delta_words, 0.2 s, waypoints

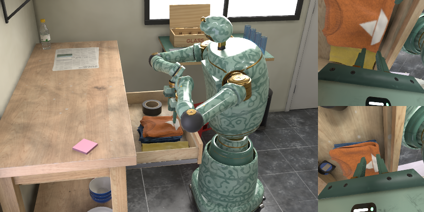R 88 892 1561, -6 99 -10, 98 8 20, 30. L 110 893 1436, -10 99 6, 97 8 21, 30. Base. Camera 1737, 1 49 87, 100 -1 0

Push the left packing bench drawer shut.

R left 8 up 18 near 2 tipaway 0 L left 7 up 18 near 1 tipleft 1 B500500500
